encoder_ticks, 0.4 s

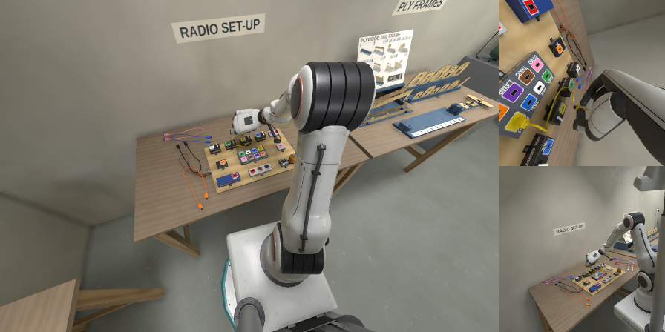R joints 15 20 114 -91 -55 24, 676 8 98, 63 -1 -78, 4 100 2, 0, tips 26 52 154, 26 81 157, 9 65 89, -14 62 79, -31 60 72. Torso joints 508. Base. Camera 12 138 715, 57 -14 -81, -25 -97 0
2216,2273,3344,1016,1423,2318,0,26,52,154,26,81,157,9,65,89,-14,62,79,-31,60,72,508,0,0,2048

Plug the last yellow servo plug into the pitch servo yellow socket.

2219,2305,3353,1066,1438,2237,0,28,73,143,30,60,144,9,65,89,-14,62,79,-31,60,72,508,0,0,2048
